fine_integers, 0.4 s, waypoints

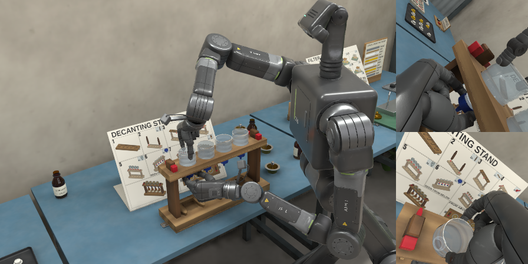R 441 -24 258, 0 1 -100, 31 -95 -1, 33, tips 15 13 124, 16 77 126, 7 45 63, -10 43 56, -22 41 51. L 436 -16 166, 55 -84 -1, -84 -55 1, 14, tips 17 -26 124, 17 -65 126, 7 -45 63, -10 -43 56, -22 -42 51. Base. Camera 443 1126 910, -3 -89 -45, -100 6 -4
44094,-2378,25752,-30973,-4881,-5,3251,1492,1346,12438,1569,7706,12561,661,4488,6267,-974,4265,5591,-2214,4146,5050,43596,-1579,16628,16342,-8737,16059,1434,1662,-2587,12396,1675,-6542,12557,675,-4500,6304,-982,-4252,5583,-2212,-4184,5069,0,0,0

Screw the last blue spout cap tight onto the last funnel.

44106,-2390,25744,-31021,-4841,-5,3650,1455,1050,12440,1581,8037,12579,661,4439,6333,-982,4278,5582,-2171,4149,5090,43589,-1532,16654,16370,-8716,16093,0,1759,-4399,11891,1842,-4604,11914,677,-4505,6301,-990,-4268,5571,-2179,-4186,5059,6,-1,-2
